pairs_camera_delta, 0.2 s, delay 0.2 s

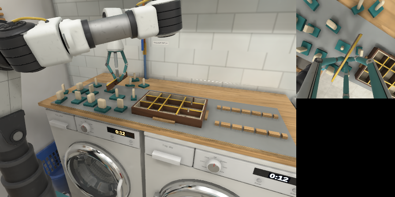R -154 -99 905, 2 90 43, 92 15 -36, 5, tips 0 -12 198, 6 5 197, -6 5 198. Base. Camera 427, -2 -90 -43

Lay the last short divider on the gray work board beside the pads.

position x=+4 y=+1 z=-1 rotation rx=+0.1 ry=-0.2 rz=+0.3 grip=-3 thumb thumb_x=+0 thumb_y=+2 thumb_z=+0 index index_x=-1 index_y=-1 index_z=+0 middle middle_x=+2 middle_y=-2 middle_z=-1 | base forward=+0 left=-1 turn_left=+0.0
